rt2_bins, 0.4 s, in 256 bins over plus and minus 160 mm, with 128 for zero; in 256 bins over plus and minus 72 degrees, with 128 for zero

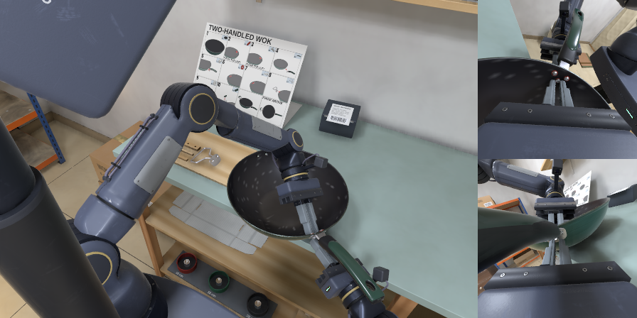R 424 -129 55, 54 84 7, 81 -50 -29, 7. L 446 -101 68, -57 -62 -54, -82 45 35, 8. Base. Camera -70 -199 746, 64 38 -67, 51 -86 0

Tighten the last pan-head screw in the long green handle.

0 128 128 129 128 128 128 245 127 126 128 128 128 128 234 128 128 128
